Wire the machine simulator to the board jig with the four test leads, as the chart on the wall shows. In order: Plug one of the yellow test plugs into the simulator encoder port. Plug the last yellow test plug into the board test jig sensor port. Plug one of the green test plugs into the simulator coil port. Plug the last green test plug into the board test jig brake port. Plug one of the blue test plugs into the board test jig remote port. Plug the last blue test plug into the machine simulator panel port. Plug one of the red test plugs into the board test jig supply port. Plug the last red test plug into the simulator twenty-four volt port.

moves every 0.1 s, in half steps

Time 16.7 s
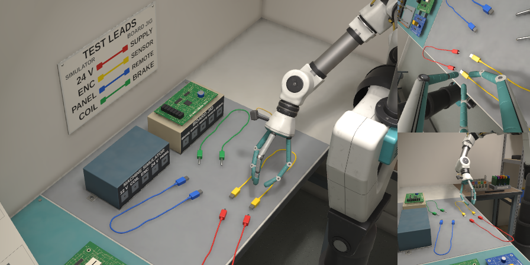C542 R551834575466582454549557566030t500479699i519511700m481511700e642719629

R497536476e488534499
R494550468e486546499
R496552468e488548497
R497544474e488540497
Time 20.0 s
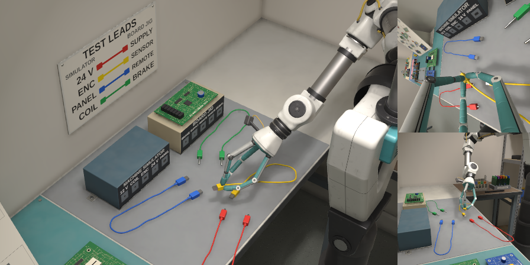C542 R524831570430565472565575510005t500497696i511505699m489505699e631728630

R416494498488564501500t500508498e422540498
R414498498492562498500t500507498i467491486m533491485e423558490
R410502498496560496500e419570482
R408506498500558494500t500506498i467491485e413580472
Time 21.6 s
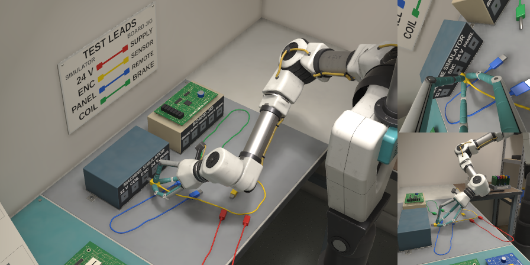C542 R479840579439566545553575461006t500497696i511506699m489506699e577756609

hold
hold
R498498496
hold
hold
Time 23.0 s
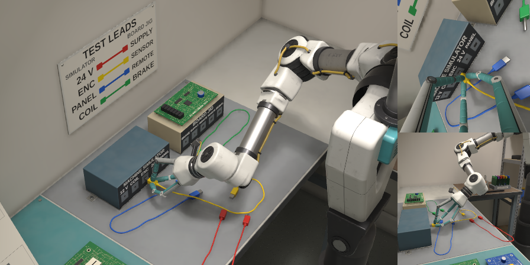C542 R477840580442568544555573460006t500497697i511506699m489506700e576755609

R492498502
R494496502
R494498504i465492484
R492498506
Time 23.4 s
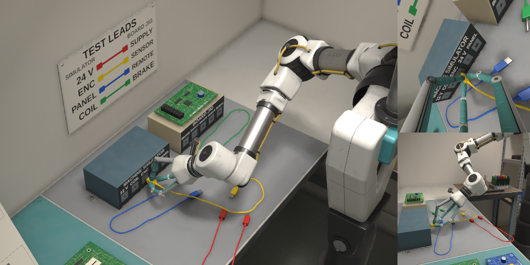C542 R476840581442569543555573460006t500497697i511506699m489506700e576754609

R490498506
R490498506
R490498508
R490498506
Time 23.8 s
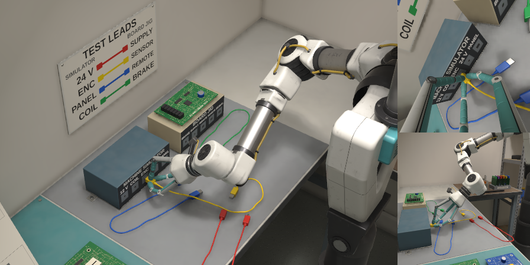C542 R475840582442569543555573460006t500498697i511507699m489507700e576754609

R490498508
R500498498
hold
hold
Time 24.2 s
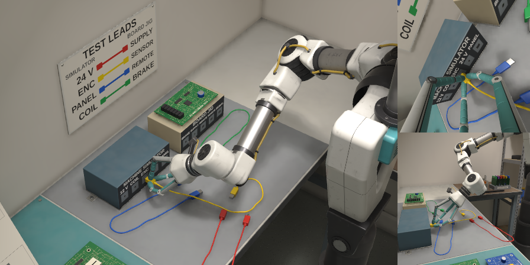C542 R475840582442569544555573460006t500498697i511507700m489507700e576754609

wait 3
Ri476492490m524491490
R498498500t500501500i492498498m508498498
R496498500t500499500i500501500m500501500
Rt500498500i501501500m499501500
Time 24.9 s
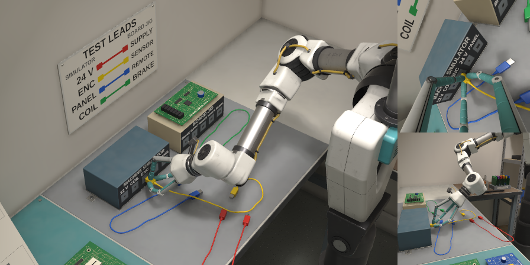C542 R475840582442568544555573460008t500498697i513508700m488508700e576754609

R498498498t500497500i501501499m499501499
R504500494502500502500t500497500i501501499m499501499
R519508483511500514500t500491501i504502500m496502500
R533518474519500525500t500498502i498498500m502498500
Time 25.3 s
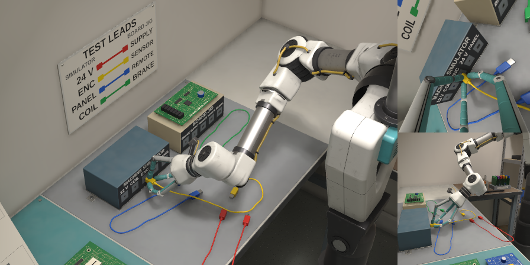C542 R476840581440566545553575461016t500492697i515509699m485509699e576756609

R535522472523502531500t500500502i496497500m504497500
R529518475523502531500t500502501
R517512481517500521500t500498500i496497500m504497500
R508506490509500512500i496498500m504497500
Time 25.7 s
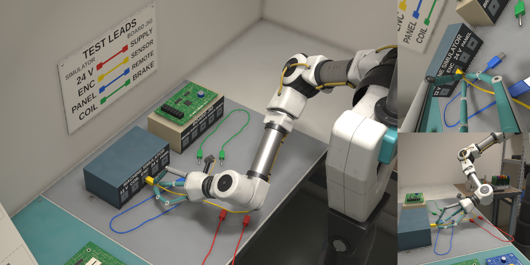C542 R480842578430549553539587471010t500490700i511506699m489506699e578766603

Ri496498500m504497500
Ri496498500m504498500
Ri496497500m504498500
R500496498i496497500m505498500
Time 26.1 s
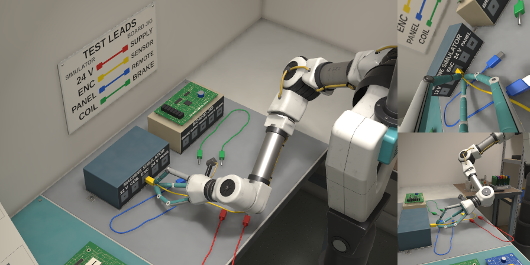C542 R480842578429547553537588472005t500488700i507504700m494503700e578766603

R498494500i495497500m505497500
R494492504i494497499m506497499
R490492506i497498499m507496499
R486492511t500508497i487493494m513493494
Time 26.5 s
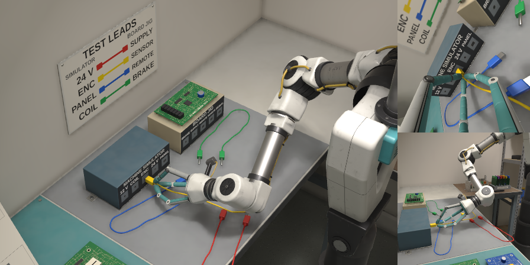C542 R480842578429547553538588472004t500488699i508503701m496502701e578766603

R485492513t500502500i496498499m503499499
R483492515t500502499i492497497m507496497
R481492517t500505498i486493494m513492494
R479492521t500505498i485491493m515490494
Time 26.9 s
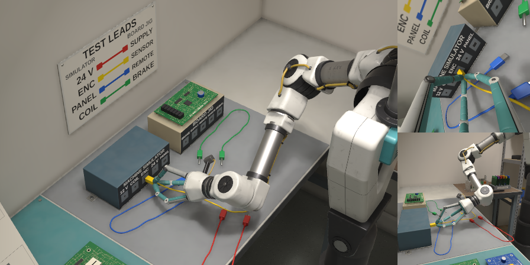C542 R479841579429547553538588472000t500494697i508504700m496503699e578765603

R477492523t500505498i483490493m516490493
R475492525t500505498i482490492m517489493
R471490527t500506498i480488492m518488492e490484506
R469490529t500506498i479487491m520486492
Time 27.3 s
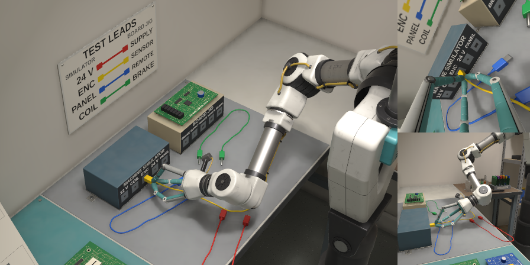C542 R478841580430548552539588472000t500496696i508506700m496505699e578764604

Rt500507498i477486491m521485491
Rt500507498i476485490m522484490
Rt500508497i475484489m523483489
Rt500509496i473483488m525482488
Rt500510496i472482487m526481487
Rt500511495i471481486m527481486
Rt500512495i470480485m529480485
Ri469480484m530479484
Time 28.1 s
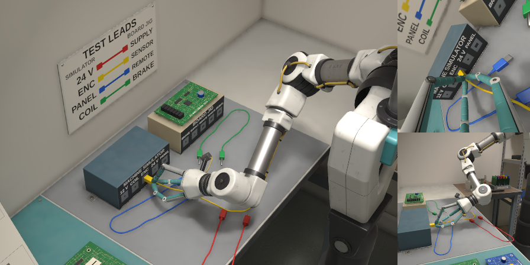C542 R477841580430549552539587471000t500498695i508507700m497506699e577764604

Rt500513494i467479483m531478483
Rt500514493i466478482m532478482
R487494517t500515493i465477481m533477481
R494498506m534477481
R502500500t500509496i473482486m525482486
R508502494t500496501i491493495m506493496
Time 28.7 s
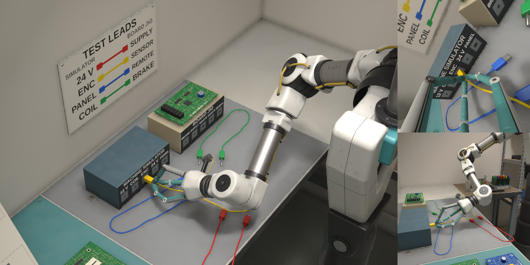C542 R478841579430547553538588472000t500497695i508505700m496505699e577764604

R508500494t500486504i505502499m491503500
R510498494t500491504i503501499m493502500
R522482491500496500500t500488503i509504500m488506501
R537466488498488496500t500491501i510505501m490505501
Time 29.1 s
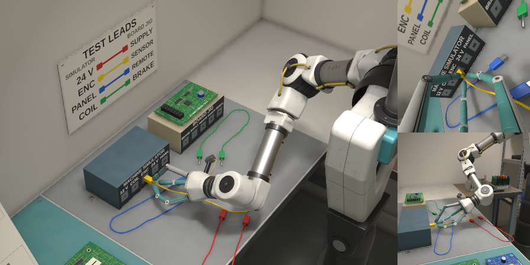C542 R480840578429547552538588472020t500483700i514508699m486508699e578765604

R556456497492470490500t500493500i507504500e571446571
R570456505485454485500i503502500e613422595
R579460510485442483500e625394600
R581466510487440481500e622382588
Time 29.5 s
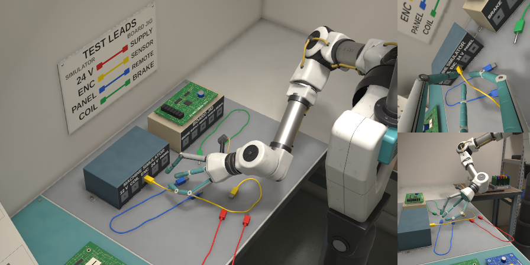C542 R492834578423557528553582479030t500478699i519511699m481511700e594753618

R578474508491440480500e615388567
R578480508495444482500e614404549
R578486508499444486500e608418533
R577490510503446488500
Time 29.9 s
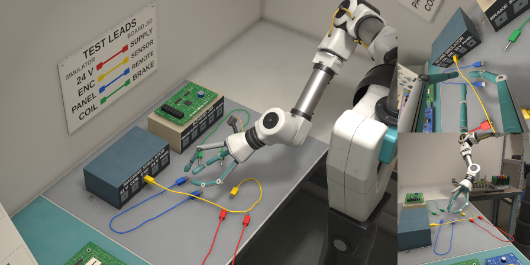C542 R506831578424565500565576498030t500478699i519511699m481511700e613735628

R575492510503446488500
R573494511505446488500
R571498511506444490500
R569502513508442490500
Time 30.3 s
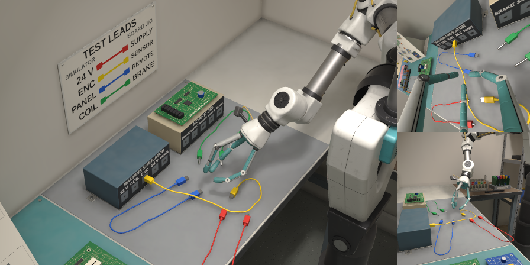C542 R520831579432570478566571523030t500478699i519511699m481511700e628725630

R567506513509440488500
R565510511511436485500
R559518509511432483500e510492500
R553524510511432479500e496510500
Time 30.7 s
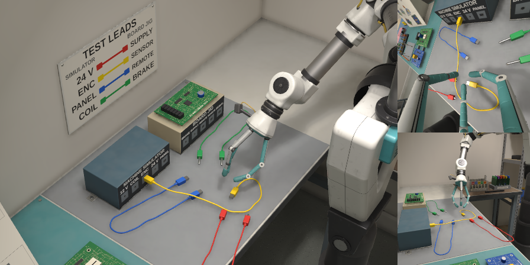C542 R532834581451577460556564553030t500478699i519511699m481511700e633720630

R542534508511446481500e490528498
R530538505507466488500e492536496
R518528499504484494500e498528496
hold
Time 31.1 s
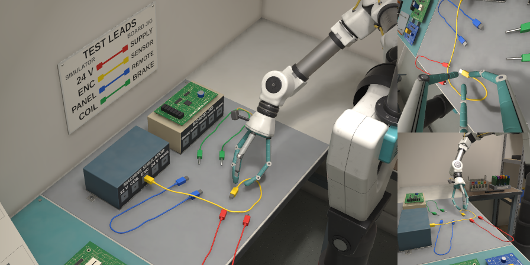C542 R538840582465582454549557566030t500478699i519511699m481511700e631725630

R502502496
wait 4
R500496498
R502496498
hold
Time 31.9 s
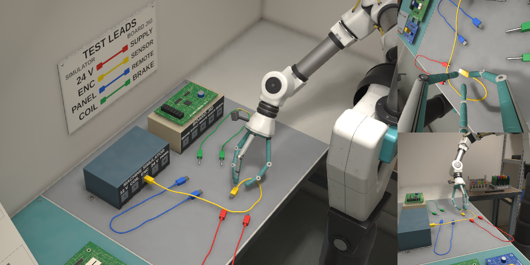C542 R538841582465582454549557566030t500478699i519511699m481511700e631725630

hold
hold
R486512493500484498500e482524499
R475526487500470498500e456540498
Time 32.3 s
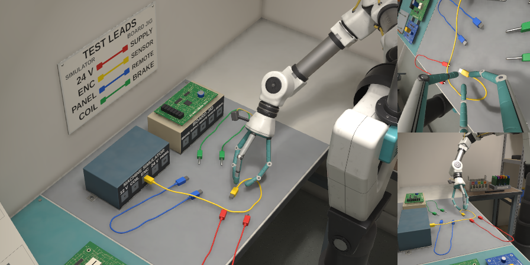C542 R538841582467582454547557567030t500478699i519511699m481511700e630726630

R473532485498468498500e452544496
R483528487500478500500t500502500i498499500m503498500
R494520490t500505500i497498500m505497500
R500514494i497498500
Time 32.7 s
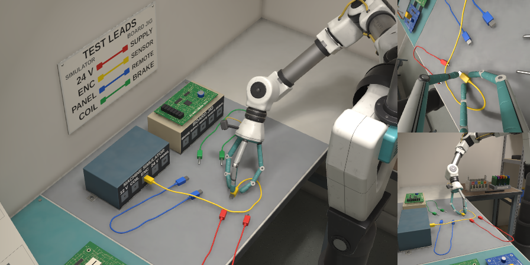C542 R535847579475582449537557573026t500481699i517510699m483509700e622732629

Rt500505500i497498500m505497499
R500502498500500500500t500505500i497498501m505497500
Rt500505500i497498500
Rt500505500i500501500m500501500
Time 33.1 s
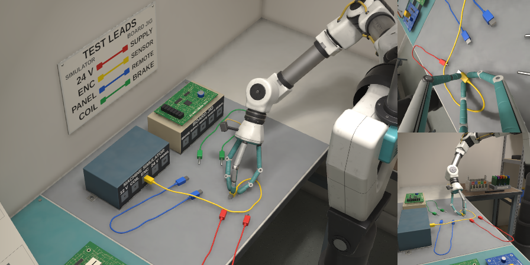C542 R535848579475582449537557573015t500487699i515507700m488506700e622733629

Rt500505500
Rt500506497i489494496m512494495
Rt500505497m511493496
Rt500505498i490494497
Rt500505499i489496497m511496497
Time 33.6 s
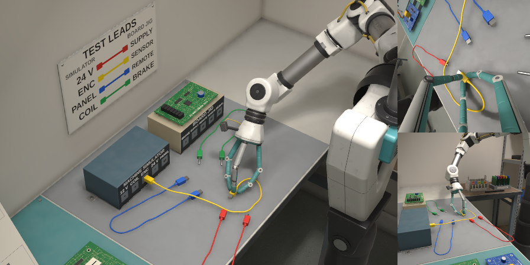C542 R535848579475582449536557573011t500491698i514506699m489504699e622733629

Rt500507498i487496496m513496496
Rt500508497i486495495m514495495
Rt500508497i484494494m516494494
R502500498t500508498i483493494m517493494
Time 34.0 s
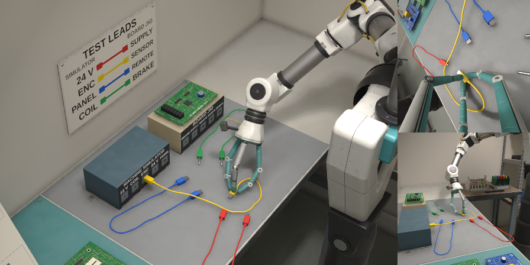C542 R535848579475582448536558573009t500493697i513506699m489504699e622733629

R502496498t500509498i481493493m519493493
R502482502t500509497i479492492m521493492
R502462510500502500500t500510496i478492491m522492491
R505444528498518502500i476491491m524491490
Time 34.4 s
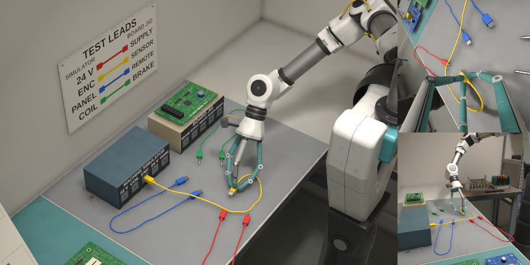C542 R535844581474582449537558573007t500496696i513506699m490504699e624731630

R510434548496538506500t500508497i474490489m526491489
R515442559492558510500t500508497i473489488m528490488
R517456563491572512500t500509497i471489488m529490487
R515470561491578512500t500510496i470489487m530490486
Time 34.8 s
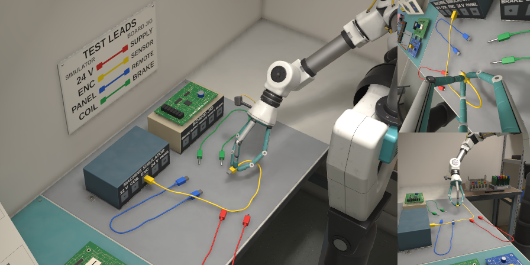C542 R536835592452577458557563553006t500496696i513506699m490504699e641727628

R511478562491580512500t500511496i469488486m532489485
R509482562490576510500t500510496i468488486m532490485
R507486562492572508500i468489486
R505490562492568506500t500509497m533490485
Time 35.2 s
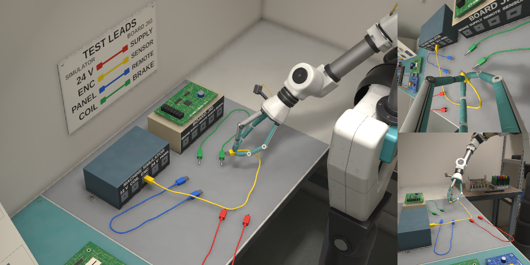C542 R536832606434572481570569519005t500497696i513506699m490504699e655726624

R501492560494564506500
R499494560494562506500e514496495
R495496560496560504500t500508497i468490486m532491485e504504498
R495500560498560504500
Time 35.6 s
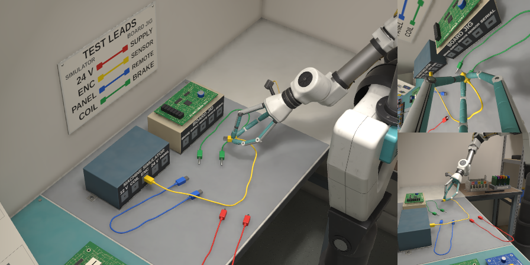C542 R536832619429570505569571489005t500497696i513506699m490504699e657724624

R495506560498558504500
R491508563500556504500t500507498m533491485
R485514565504554504500
R479520565508550502500t500506499i468490486m533492485
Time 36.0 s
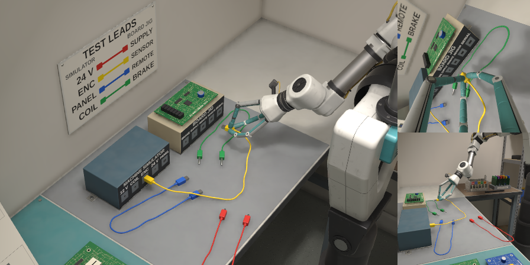C542 R534834633433568529560573467005t500497696i513506699m490504699e652728625

R473526563512546501500
R471530555512532499500
R470528543508518500500
R481518527504508500500t500505498i467491485m534492484
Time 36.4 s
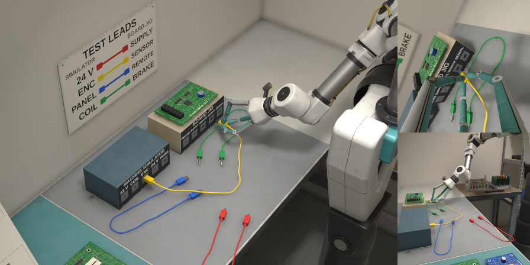C542 R529839644439566545553575461006t500497697i513506699m490505699e641734627

hold
R498500500
Rt500503499m535493484
hold
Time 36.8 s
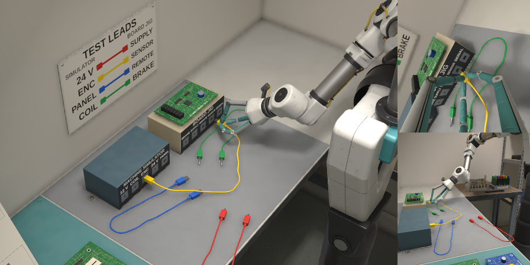C542 R528840644440566545553575461006t500497697i513507699m490505699e640735627

hold
R496494498502492498500t500503499
R492494500502486498500i466491485
R490494504t500502500
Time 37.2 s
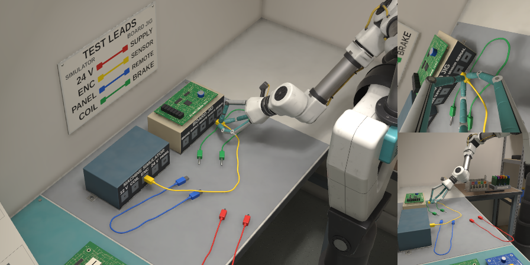C542 R527840645438566543555575464006t500497697i513507699m490505699e640734627

R492496506500494498500
R490496504i466492485
R490496504
R490496502
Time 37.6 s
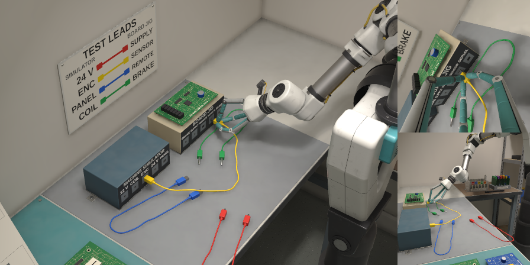C542 R526840646438567541556575464006t500496697i512507699m490505699e639734627

R492496504
R494496502
R492496504
R492496504
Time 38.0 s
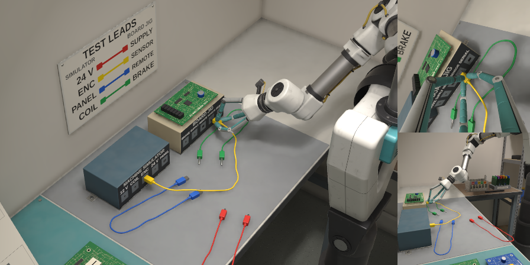C542 R525840647438567541556574464006t500497697i512507699m490505699e638734627

R490496506
R490496504
R490496504
R488496507
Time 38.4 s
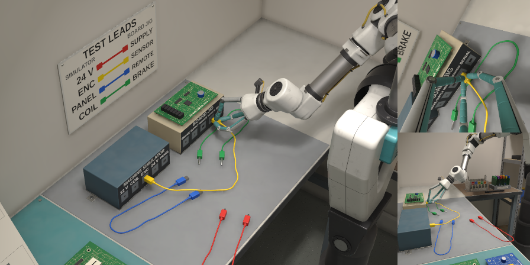C542 R524840647438567541556574464006t500498697i512508699m490505699e638734628

R488496509
R500498498
hold
hold
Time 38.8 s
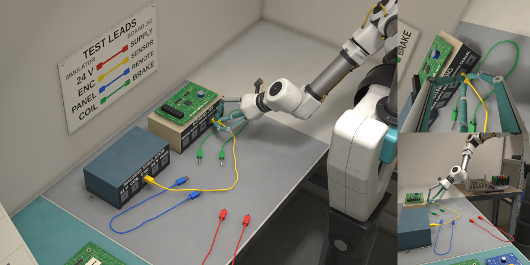C542 R524840647438567541556574464006t500497697i512508699m490506699e638734627

R500496498
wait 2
R498496500i476492491m524492490
Rt500501500i493498498m508498498
R496496500t500499500i501500500m500501500
Rt500498500i501501500m499501500
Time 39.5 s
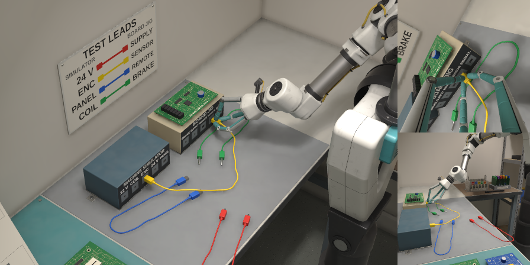C542 R524839647438567542556575464009t500497697i514509699m488507700e638734628

R498498498t500497500i501501499m499501499
R504500494502500502500t500497500i501501499m499501499
R519508485509504514500t500492501i504502500m497502500
R533516476515508523500t500497503i500498501m502499501
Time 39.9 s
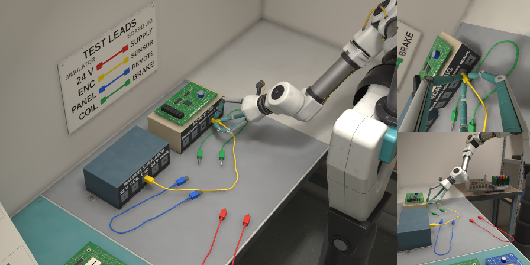C542 R525840647436563544553578466018t500490698i516511699m485508699e638735627

R537518472520510531500i498497501m504498500
R529514475520508531500t500498501
R515508481513504521500i495497500m505497500
R506504490i495497500m505498500
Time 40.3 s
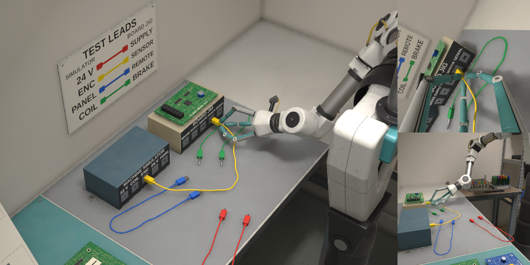C542 R529842644429547553538588472011t500488699i512507700m491505700e641744624

Rt500499500i495497500m505498500
Ri495497500m505497500
Ri495497500m505497500
Ri495497500m505497500
R498494500i494497499m506496499
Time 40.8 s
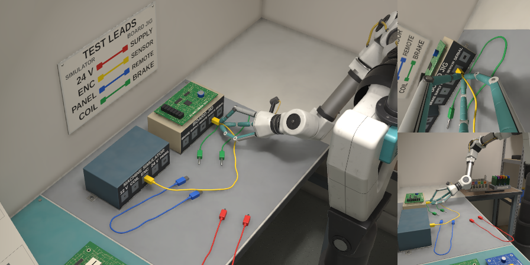C542 R530842644429547553538588472005t500487700i508503701m495503701e641744624

R494492502i493497499m507496499
R490490506t500501500i496499498m504498498
R486488509t500513495i480490491m520489490
R482490511t500502500i496499499m505498498
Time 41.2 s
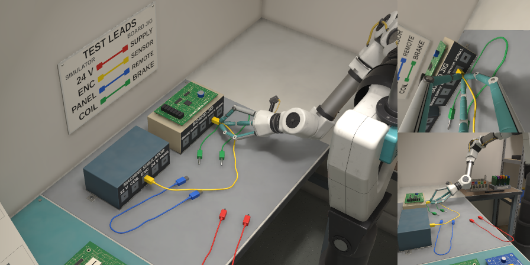C542 R529842644429547553538588472001t500491698i507502700m495502700e641744624

R480488511t500502501i498500499m503499499
R479488515t500507498i485492494m516491493
R477488515t500519491i469481483m532480482
R475488517t500529484i455472470m545472469
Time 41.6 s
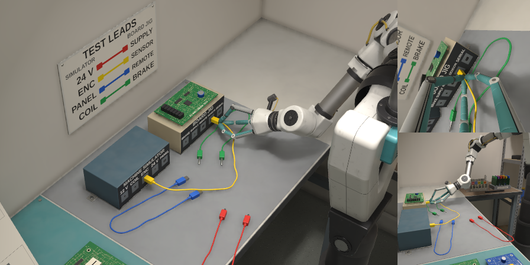C542 R528841645429547552538588472000t500496697i507505700m496504700e640744624

R475488519502502502500t500528486i455473471
R473484521
R471482523m544472471
Rm544472471
